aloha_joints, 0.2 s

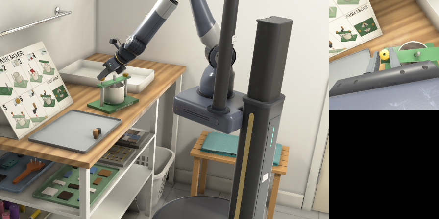R joints -46 35 111 -103 21 -54, 452 293 155, 66 19 -72, 28 -96 1, 24. Torso joints 538. Base. Camera -926 1540 769, 59 -72 -38, -76 -65 7
[-0.798, 0.604, 1.932, -1.798, 0.360, -0.941, 0.22, 0.538, 0.000, 0.000, 0.000]

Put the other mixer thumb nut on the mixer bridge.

[-0.803, 0.619, 1.935, -1.838, 0.367, -0.894, 0.11, 0.538, 0.000, 0.000, 0.000]
